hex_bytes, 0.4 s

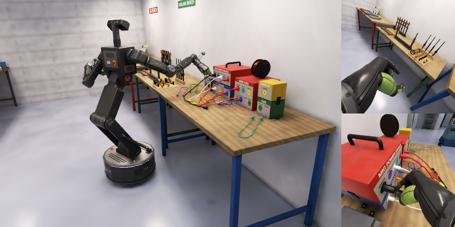R 341 472 2272, 53 83 19, 33 0 -94, 0, tips 15 41 122, 16 60 125, 7 45 63, -10 43 56, -22 42 51. L -691 486 2642, 82 58 -2, -2 0 -100, 19, tips 15 -23 124, 15 -71 125, 6 -43 74, -10 -41 65, -21 -39 60. Base. Camera 1457, -2 34 94, 100 5 0

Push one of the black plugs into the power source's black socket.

7EB8077F5800800800FFF800800800800800800800800800800800800800800800800800800800800800CEA800800800800800800800800800800800800800800800800800800
